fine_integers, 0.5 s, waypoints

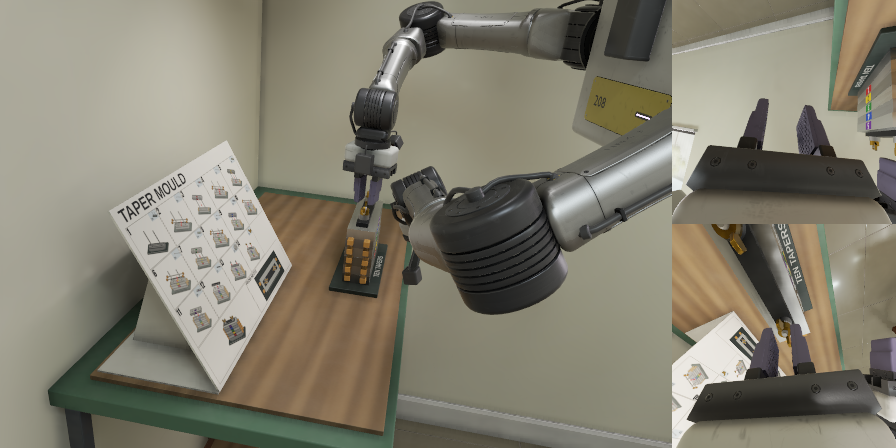R 424 -227 197, 0 0 -100, -91 41 0, 19. L 296 -79 152, -41 -50 -76, 77 -64 0, 38. Base. Camera 532 766 542, -5 -92 -38, -100 2 8
42410,-22665,19720,-17085,26332,15,1867,29594,-7917,15226,24455,11571,-8979,3755,0,0,0

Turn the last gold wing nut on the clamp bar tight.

40706,-31711,20670,-21353,23049,86,1867,29595,-7971,15230,24452,11569,-8979,3755,-3,6,2
